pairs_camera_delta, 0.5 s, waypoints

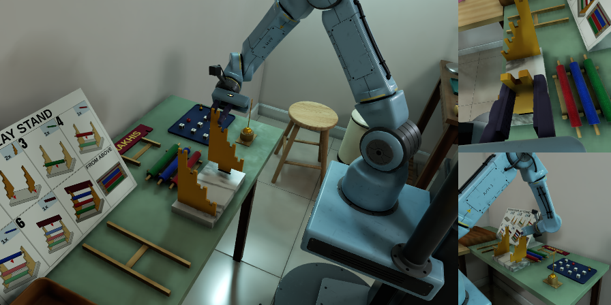R -47 -97 973, -42 80 -42, -90 -32 28, 22. Base. Camera 711, 9 -79 -61

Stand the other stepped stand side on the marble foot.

position x=-1 y=+10 z=+10 rotation rx=+0.0 ry=+0.3 rz=-0.3 grip=-22 | base forward=+0 left=+0 turn_left=+0.0
